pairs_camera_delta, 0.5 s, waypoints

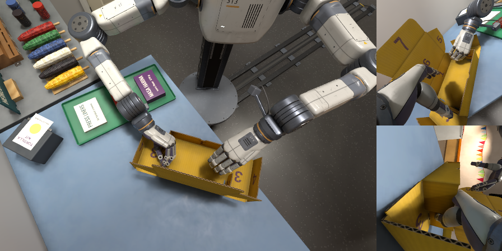R -87 125 702, -6 94 34, 100 7 -1, 0, tips 13 41 124, 21 56 126, 4 53 126, -13 52 121, -28 51 110. L 119 84 608, -12 40 91, 85 -43 30, 96, tips 15 12 123, 21 -104 125, 4 -106 125, -13 -107 122, -28 -104 102. Base. Camera 1537, 5 -36 -93

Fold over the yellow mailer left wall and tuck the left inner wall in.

R: position x=-2 y=+6 z=+9 rotation rx=-0.4 ry=-0.4 rz=-0.1 thumb thumb_x=+4 thumb_y=+20 thumb_z=-8 index index_x=-1 index_y=-12 index_z=-5 middle middle_x=+0 middle_y=-6 middle_z=-3 ring ring_x=+0 ring_y=-1 ring_z=+0 little little_x=+0 little_y=-1 little_z=+0 | L: position x=+41 y=+35 z=-6 rotation rx=-1.1 ry=+7.4 rz=+19.2 grip=-23 thumb thumb_x=+0 thumb_y=-18 thumb_z=+2 index index_x=+0 index_y=+12 index_z=+1 middle middle_x=+0 middle_y=+16 middle_z=+0 ring ring_x=+0 ring_y=+15 ring_z=+0 little little_x=+1 little_y=+8 little_z=+5 | base forward=+0 left=+0 turn_left=+0.0
